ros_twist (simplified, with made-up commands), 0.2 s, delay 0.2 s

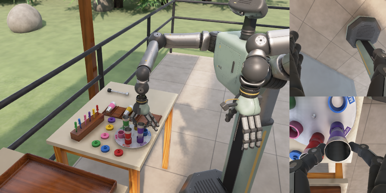R 566 -70 123, 4 8 -100, -87 49 1, 36, tips 0 -28 145, 23 94 137, 0 25 146, -23 94 137. L 336 447 438, 0 0 -100, 0 -100 0, 126, tips 0 76 145, 23 -74 147, 0 -74 147, -23 -74 147. Base. Camera 834 1042 974, -22 -84 -50, -97 24 1

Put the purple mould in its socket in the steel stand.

right_twist: {linear: {x: 0.006, y: 0.008, z: -0.037}, angular: {x: -0.05, y: 0.06, z: 0.00}}
right_gripper: {position: 0.021}
right_thumb: {thumb_x: 0.000, thumb_y: 0.000, thumb_z: 0.000}
right_index: {index_x: 0.000, index_y: -0.005, index_z: 0.003}
right_middle: {middle_x: 0.000, middle_y: 0.000, middle_z: 0.000}
right_ring: {ring_x: 0.000, ring_y: -0.005, ring_z: 0.003}
left_twist: {linear: {x: 0.001, y: 0.004, z: -0.002}, angular: {x: 0.00, y: 0.00, z: 0.00}}
left_gripper: {position: 0.126}
left_thumb: {thumb_x: 0.000, thumb_y: 0.000, thumb_z: 0.000}
left_index: {index_x: 0.000, index_y: 0.000, index_z: 0.000}
left_middle: {middle_x: 0.000, middle_y: 0.000, middle_z: 0.000}
left_ring: {ring_x: 0.000, ring_y: 0.000, ring_z: 0.000}
cmd_vel: {linear: {x: 0.000, y: 0.000}, angular: {z: 0.00}}
